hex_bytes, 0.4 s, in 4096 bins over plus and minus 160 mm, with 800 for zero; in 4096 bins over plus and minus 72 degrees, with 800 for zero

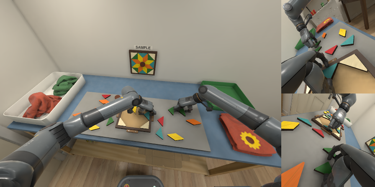R 284 612 404, 0 100 -1, -97 0 22, 25, tips 17 18 108, 26 74 109, 6 43 75, -13 40 66. L 41 603 372, -1 100 0, -100 -1 -5, 19, tips 17 -22 108, 26 -70 109, 6 -45 63, -14 -42 57. Base. Camera 632, 0 73 68, 100 0 0

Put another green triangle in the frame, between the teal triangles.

800800800800800800DDD8008888007F27C1800800800800800800800800800800800800800CE77F38608168007A2821800800800800800800800800800
